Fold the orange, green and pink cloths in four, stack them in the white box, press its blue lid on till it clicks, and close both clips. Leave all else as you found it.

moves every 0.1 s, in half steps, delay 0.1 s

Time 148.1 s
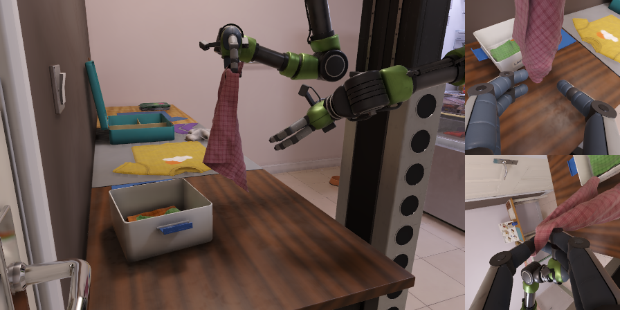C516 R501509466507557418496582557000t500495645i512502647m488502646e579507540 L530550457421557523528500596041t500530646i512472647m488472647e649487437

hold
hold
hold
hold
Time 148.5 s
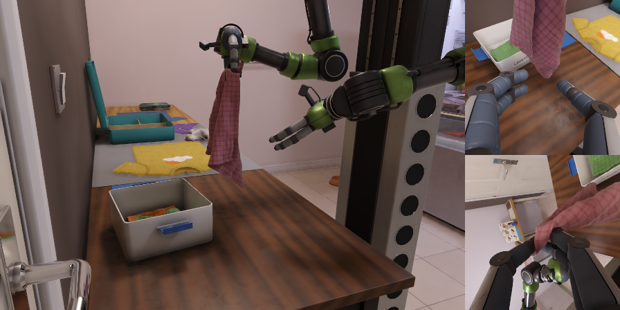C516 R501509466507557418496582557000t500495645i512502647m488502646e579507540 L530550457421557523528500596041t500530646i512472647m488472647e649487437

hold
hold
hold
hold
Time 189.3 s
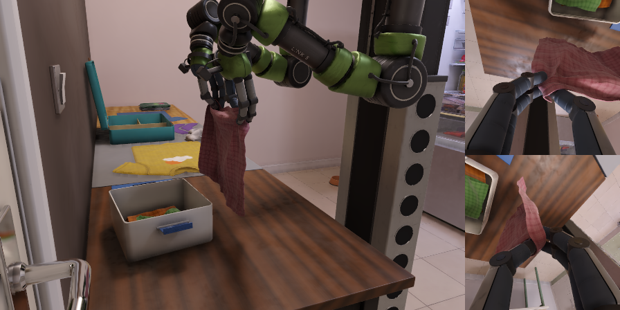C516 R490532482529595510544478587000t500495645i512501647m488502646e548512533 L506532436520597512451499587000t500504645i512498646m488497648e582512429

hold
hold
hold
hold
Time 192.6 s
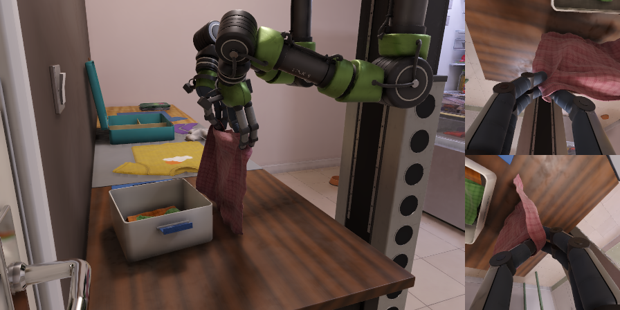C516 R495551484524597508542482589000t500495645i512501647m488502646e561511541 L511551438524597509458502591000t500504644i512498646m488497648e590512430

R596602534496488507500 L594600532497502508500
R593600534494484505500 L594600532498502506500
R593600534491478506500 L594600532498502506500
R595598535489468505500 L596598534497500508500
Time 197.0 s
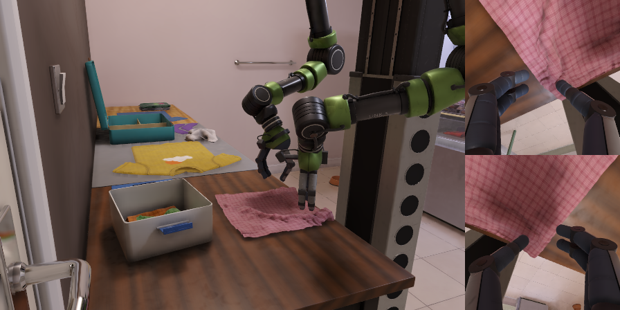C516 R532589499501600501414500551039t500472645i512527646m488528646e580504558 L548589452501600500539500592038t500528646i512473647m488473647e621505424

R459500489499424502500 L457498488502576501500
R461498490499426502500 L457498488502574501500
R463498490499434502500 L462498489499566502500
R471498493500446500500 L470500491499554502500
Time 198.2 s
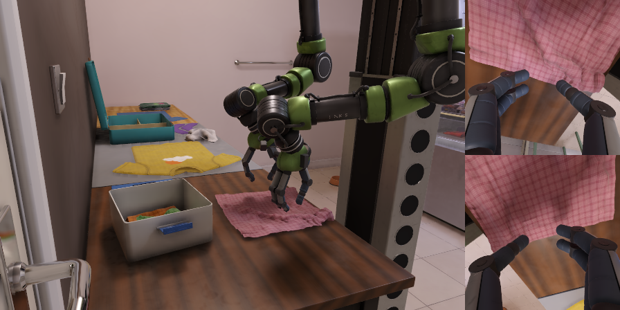C516 R523589497499600500400499497038t500472645i512527646m488527646e569509550 L538589449500600500583500556037t500528646i512473647m488473647e605510426

R500550507501496498500t500502500i500498500m500498500 L500552500500508500500t500499500i500501500m500501500
R500566507501494498500t500499500 L502566501
R499566504i500501501m500501501 L503566499500504500500t500503501
R502558504 L501556498
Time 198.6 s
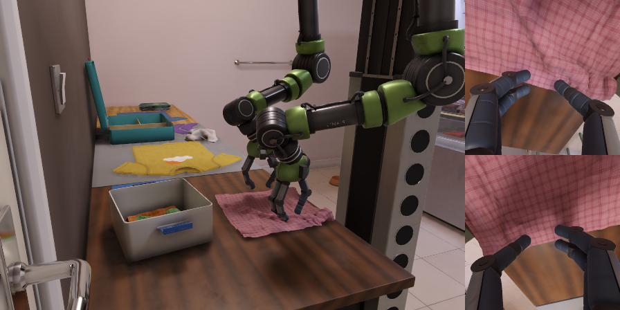C516 R523598498500600501400500494035t500474645i512526646m488525647e567510548 L538598449500600500585500553034t500526645i512475646m488475646e602511426

R501540503 L501540498
hold
hold
Rm500501500
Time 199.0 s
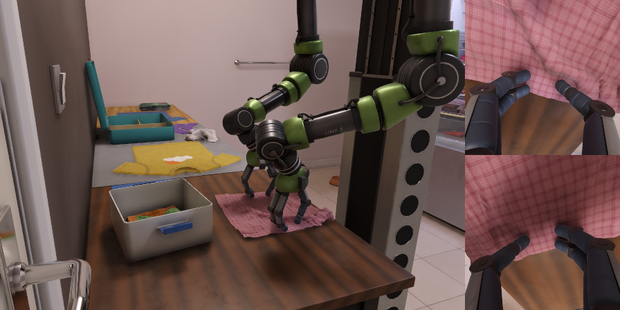C516 R523602498499600500400500494035t500473645i512525647m488525646e565510546 L538602449500600500585500553035t500527645i512475646m488475646e600511426

Rm500502500 Li500499501m500499501
Rt500500501 L502506501
Rt500503500i500496500m500497500 Lt500496500i500503500m500503500
Rt500504500i500495500 Lt500495500i500505500m500504500
Rt500504500m500496500
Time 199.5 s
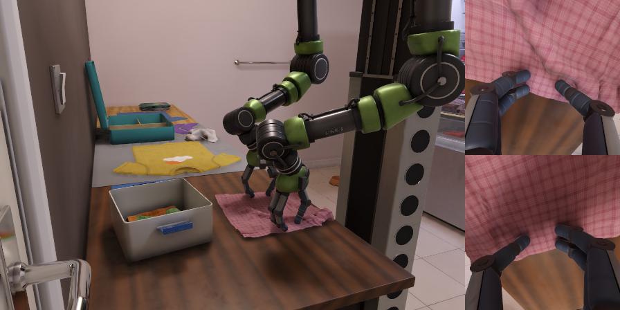C516 R523602498500600500400500494034t500474645i512525646m488525646e565510546 L538602449500600500585500553033t500526645i512475646m488475646e600511426

Rt500504500i500495500m500496500 Lt500495500i500505500m500504500
Rt500504500i500496500 Lt500496500i500504500
Ri500496501m500497501 Lt500496500i500504500m500503500
Rt500504501i500496501m500497501 Lt500496501i500504501m500503501
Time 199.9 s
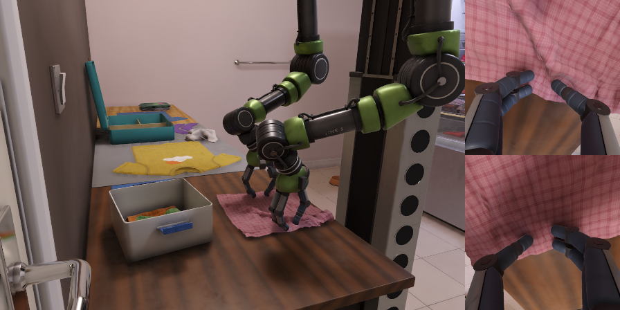C516 R523603498500600500400500494024t500479645i512519646m488520646e565510546 L538603449500600500585500553023t500520645i512481646m488479646e600511426

Ri500496501m500496501 Lt500496501i500504501m500503501
Rt500504500i500495500m500496500 Lt500496500i500504500m500503500
Rt500505500i500495500m500495500 Lt500495500i500505500m500504500
Rt500505500i500495500m500495500 Lt500495500i500505500m500504500
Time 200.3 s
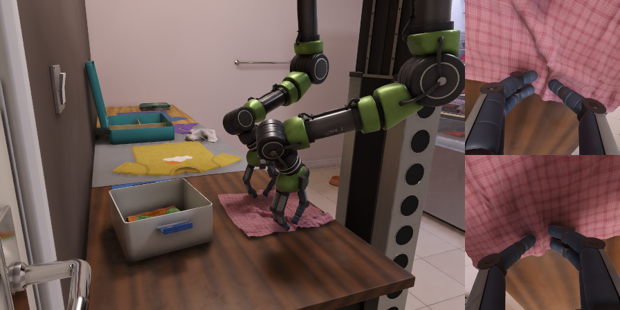C516 R523602498500600500400500494015t500483645i512514647m488516646e565510546 L538602449500600500585500553014t500516645i512486646m488482646e600511426

Rt500504500i500495500 Lt500495500i500504500
R502506501t500504500i500495500m500496500 Lt500495500i500504500m500504500
Rt500504500i500495500m500496500 Lt500495500i500504500
Rt500504500i500496500m500496500 Li500504501m500503501
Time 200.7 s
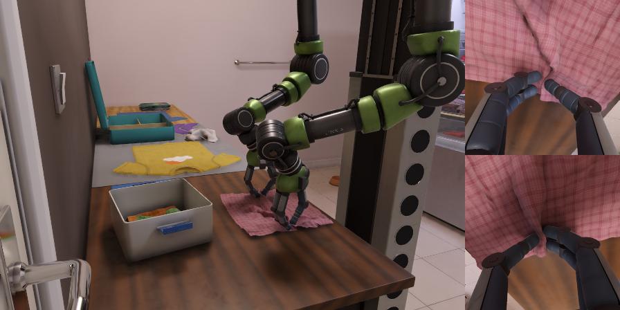C516 R523602498500600500400500494004t500488645i512509646m488511646e565510546 L538603449500600500585500553003t500510645i512491646m488487646e600511426

Rt500504500i500496500m500496500 Lt500496501i500504501m500503501
R502506501t500504501i500496501m500496501 Lt500496500i500504500m500503500
Rt500502501i500496501 Lt500499500i500506500m500504500
Rt500498500i500495500m500496500 Lt500500499i500501499m500505500
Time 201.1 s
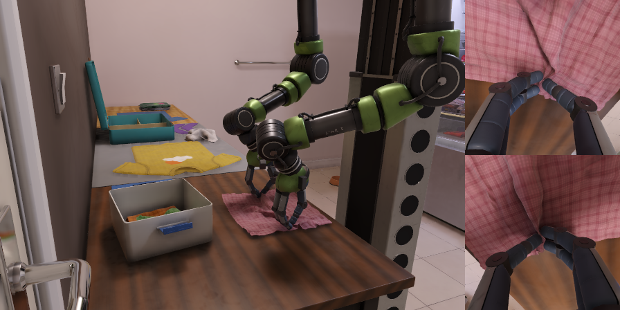C516 R523602498500600500400500494000t500491646i512506647m488507647e565510546 L538602449500600500585500553000t500508646i512493647m488489646e600511426

Ri500500499m500494500
Lm500505500
Rt500501500i500499500m500497500 Lt500495498i500504499m500503499
Rt500511496i500491497m500494497 Lt500484492i500513494m500510495
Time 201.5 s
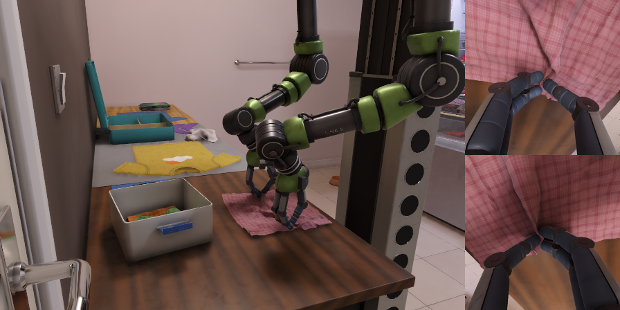C516 R523602498500600500400500494000t500489645i512505646m488503647e565510546 L538602449500600500585500553000t500509645i512493646m488493646e600511426

Rt500521489i500483492m500486492 Lt500475486i500520490m500517491
R503504502t500528483i500477487m500480488 L503502499t500472483i500522488m500520489
R506484502497500508500 L504484501497500508500
R511458505494500515500 L511458502494500515500
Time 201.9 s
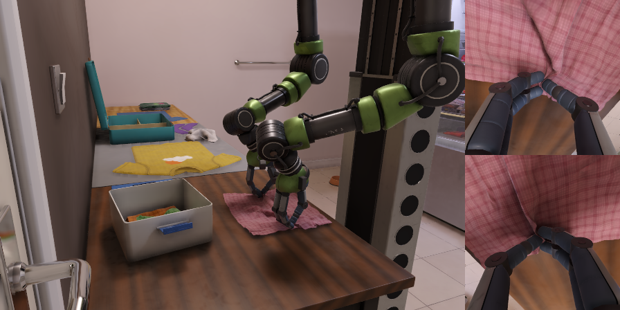C516 R523602498499600500400499494000t500491644i512503646m488502646e566510547 L538602449499600500585501553000t500507644i512494646m488495645e601511426

R520422506491500528500 L518422505491500528500
R528394509488500535500 L528394509488500535500
R540378513487500540500 L540378513487500540500
R548372515486500541500 L548374515488500543500
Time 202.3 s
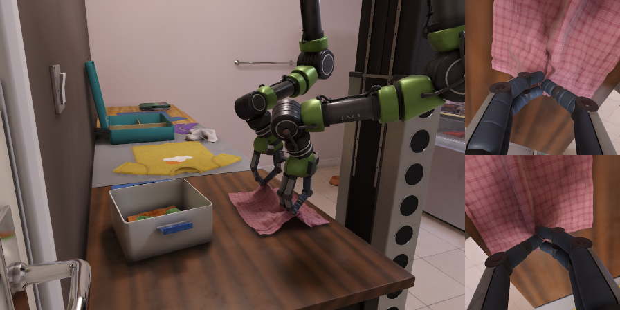C516 R525590499485599496401485494000t500492644i512503646m488502646e573507556 L541590449485599495584516552000t500507644i512494646m488495645e611508422

R552376516486500541500 L552376516489500541500
R551384518486500539500 L552384516489500538500
R543404515489500531500 L543404515490500532500
R532426510490500522500 L533428512493500524500
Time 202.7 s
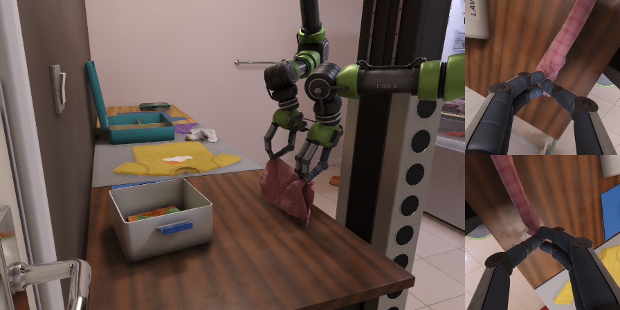C516 R534569502461591489408460496000t500492644i512502646m488502645e571494586 L550569452461591487577540550000t500507644i512494646m488495645e624498399

R518456505493500514500 L519456508497500515500
hold
hold
hold
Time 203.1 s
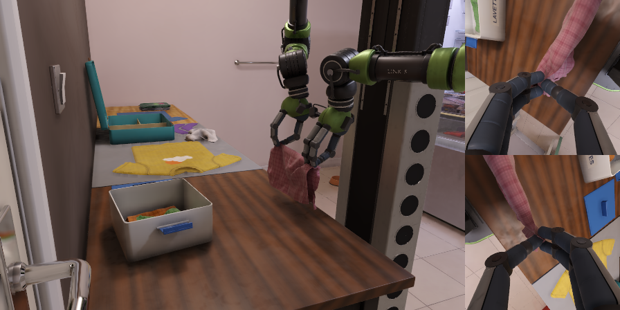C516 R536563502455588486411455497000t500492644i512502646m488502645e562490593 L552563453456589486574545549000t500507644i512494646m488495645e621495390

hold
hold
R500500500
R500500500
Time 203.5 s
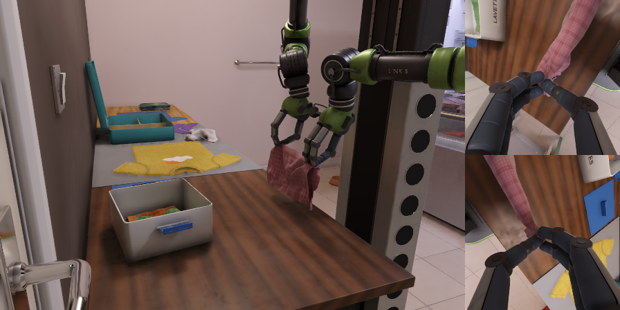C516 R536563502455588486411454497000t500492644i512502646m488502645e562490593 L552563453456588486574545549000t500507644i512494646m488495645e621495390

hold
hold
R491520496 L491522496
R476542493 L477542491
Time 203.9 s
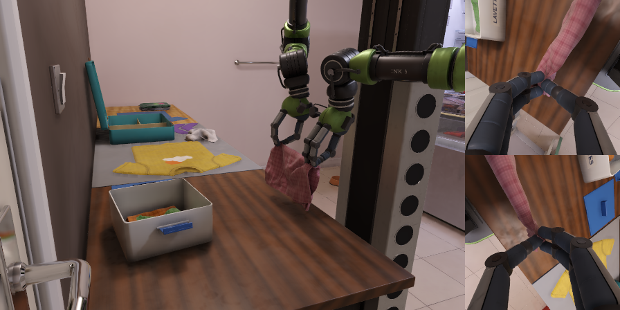C516 R536564502455588486411455497000t500492644i512502646m488502645e562491593 L551564453456588486574545549000t500507644i512494646m488495645e622495390

R451564484502500497500 L451562484501500498500
R428572478503500495500 L429572476502500494500
R413576472505500489500 L414578470503500488500
R405580469506500485500 L406580468504500483500
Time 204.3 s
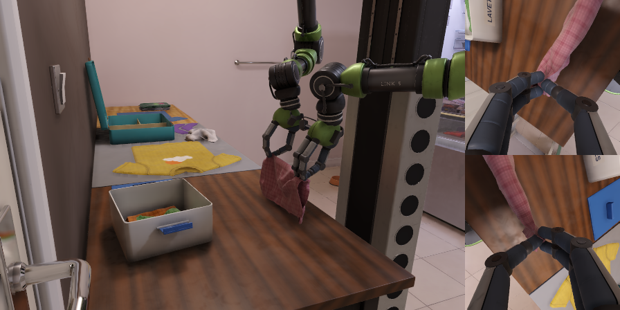C516 R527575499458590487410457497000t500492644i512502646m488502645e576497578 L542575450458590487576543550000t500507644i512494646m488495645e624500406

R402582470507500478500 L403582468506500480500
R402584470507500476500 L402582470509500477500
R404582471508500474500 L405582469508500474500
R408580472508500474500 L408580469508500474500
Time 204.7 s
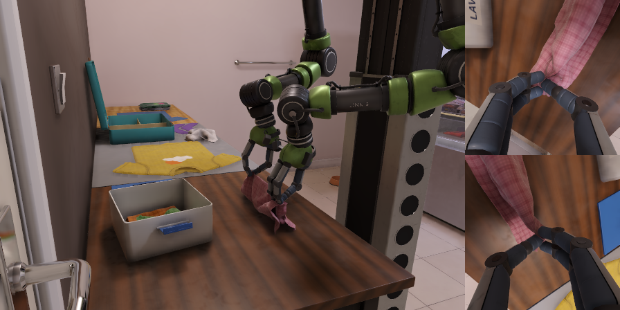C516 R513587495468594490406467495000t500492644i512502646m488502645e576505560 L529587446468594490580533551000t500507644i512494646m488495645e616507420

R416570474509500472500 L417570473508500474500
R428558478509500472500 L426558477508500474500
R440544481508500474500 L440544481508500474500
R451532484509500477500 L451532484507500476500
